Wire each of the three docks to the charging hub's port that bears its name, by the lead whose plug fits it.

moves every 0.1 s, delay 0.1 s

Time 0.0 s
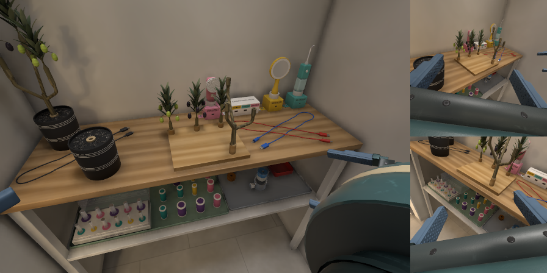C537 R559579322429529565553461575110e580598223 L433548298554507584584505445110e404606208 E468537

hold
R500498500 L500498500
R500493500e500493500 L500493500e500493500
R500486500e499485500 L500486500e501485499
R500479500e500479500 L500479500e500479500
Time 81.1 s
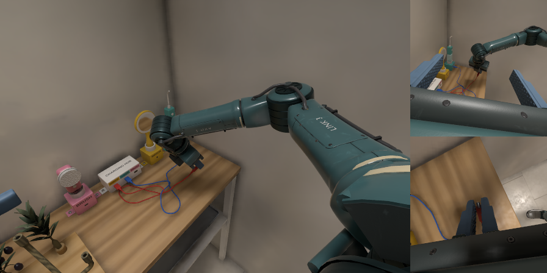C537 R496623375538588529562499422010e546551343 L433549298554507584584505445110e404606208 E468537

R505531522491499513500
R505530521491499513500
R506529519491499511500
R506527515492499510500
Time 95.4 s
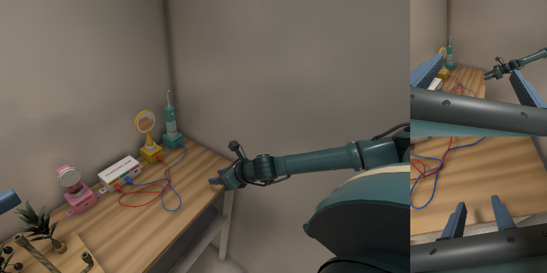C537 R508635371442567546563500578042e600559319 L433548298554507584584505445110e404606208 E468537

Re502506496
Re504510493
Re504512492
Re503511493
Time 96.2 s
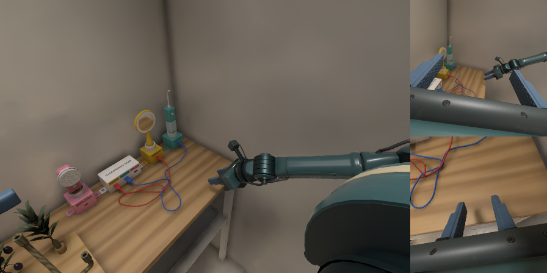C537 R508634371442567546562500578042e601566315 L433548298554507584584505445110e404606208 E468537

Re501517489
Re501519487
R499500499e499522486
Re498525483
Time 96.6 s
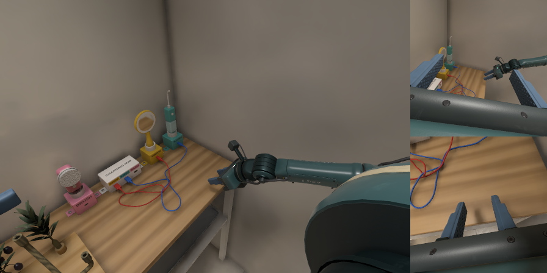C537 R508634371442567546562500578042e602573310 L433548298554507584584505445110e404606208 E468537

Re496527482
Re493529480
Re490531479
Re487532477
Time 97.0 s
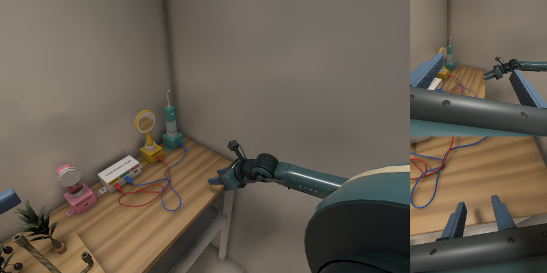C537 R508634371442567546562500578042e600584302 L433548298554507584584505445110e404606208 E468537

Re483534476
Re478534475
Re474533475
R500501500e472530477
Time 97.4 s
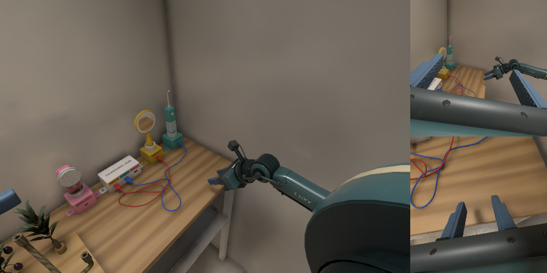C537 R508634371442567546563501578042e593598293 L433549298554507584584505445110e404606208 E468537

Re481519486
hold
hold
hold
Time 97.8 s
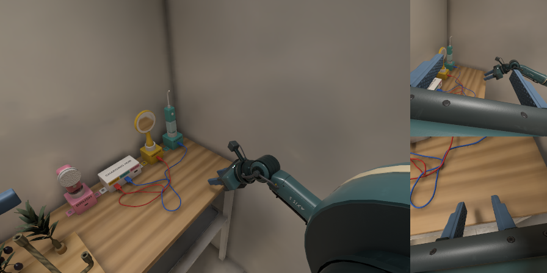C537 R508635371442567546563500578042e586606286 L433548298554507584584505445110e404606208 E468537

B500499503
B499494513
B497486528
B496478544
B495472556
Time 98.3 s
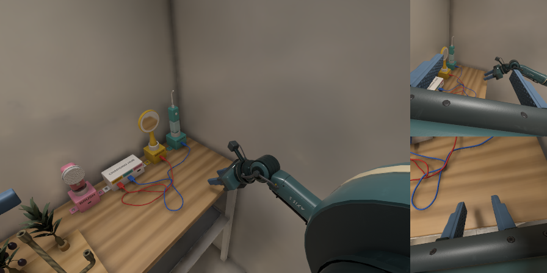C537 R508635371442567546563500578042e586606287 L433549298554507584584505445110e405606208 E468537

B494468563
B494467565
B495469563
B496474554
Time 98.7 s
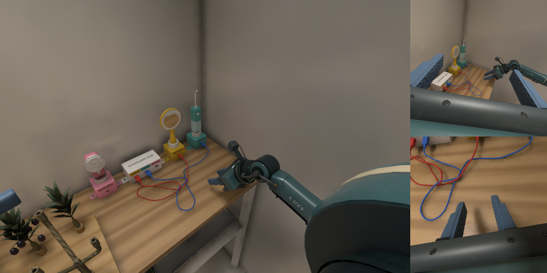C537 R508635371442567546563500578042e586606287 L433548298554507584584505445110e404606208 E468537

B496480541
B497487526
hold
hold
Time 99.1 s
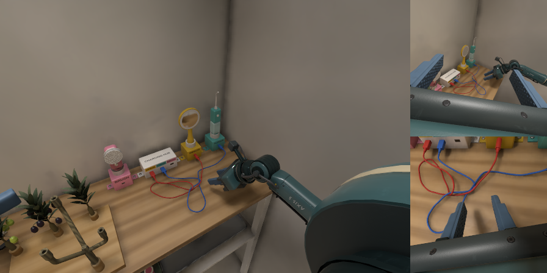C537 R508635371442567546563500578042e586606287 L433548298554507584584505445110e404606208 E468537

hold
hold
R501500500
hold
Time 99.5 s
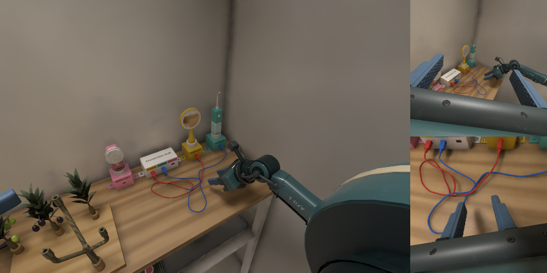C537 R508635371442567546563500578042e586606287 L433549298554507584584505445110e404606208 E468537

hold
hold
E512502
E538505
E573509
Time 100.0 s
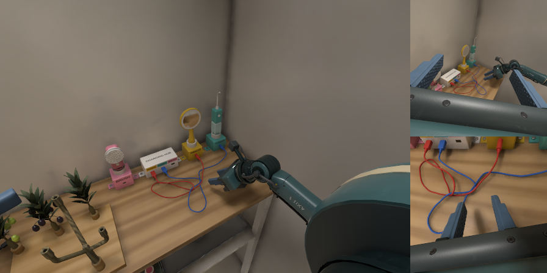C537 R509635371443567547563500577042e586606286 L433548299555507583583505445110e404606209 E468537

E603513
E619515
E616515
E595512
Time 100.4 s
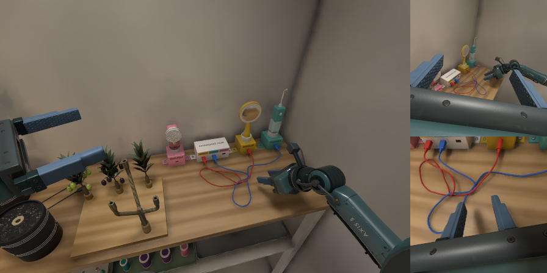C540 R558634359463567564587500550042e600605252 L461548318581507558558505419110e402605244 E489540

E560508
hold
hold
hold
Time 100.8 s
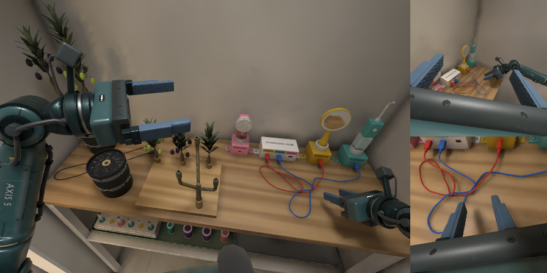C542 R596633334485567572598500520042e602604219 L491547327595507529529505404110e412604275 E508542

hold
hold
hold
L490503504499499504466
L478505508497497508500
